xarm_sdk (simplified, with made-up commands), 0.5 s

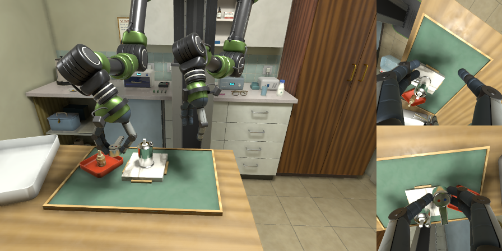R 611 -213 1028, 1 -6 -100, -1 -100 6, 27, tips 0 -20 144, 12 23 147, -12 25 146. L 518 7 1054, -10 -4 -99, 90 42 -10, 75, tips 0 46 146, 12 -45 147, -12 -46 147. Base. Camera 1117 3 1343, -90 -2 -43, -3 100 2
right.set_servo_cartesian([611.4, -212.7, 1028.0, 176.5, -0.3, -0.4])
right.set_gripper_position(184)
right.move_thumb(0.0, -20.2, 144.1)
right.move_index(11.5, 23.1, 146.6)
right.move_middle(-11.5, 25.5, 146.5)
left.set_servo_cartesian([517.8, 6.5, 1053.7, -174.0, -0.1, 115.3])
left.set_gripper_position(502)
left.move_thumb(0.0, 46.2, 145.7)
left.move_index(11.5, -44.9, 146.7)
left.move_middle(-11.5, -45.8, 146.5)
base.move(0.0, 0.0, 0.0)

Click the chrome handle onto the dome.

right.set_servo_cartesian([521.6, -153.8, 1037.6, 176.6, -0.1, -0.1])
right.set_gripper_position(84)
right.move_thumb(0.0, 9.6, 128.5)
right.move_index(11.5, -3.3, 136.0)
right.move_middle(-11.5, -2.6, 136.4)
left.set_servo_cartesian([517.5, 6.7, 1053.8, -174.1, -0.1, 115.3])
left.move_thumb(0.0, 46.9, 145.7)
left.move_index(11.5, -45.3, 146.7)
left.move_middle(-11.5, -45.5, 146.5)
base.move(0.1, 0.0, 0.0)
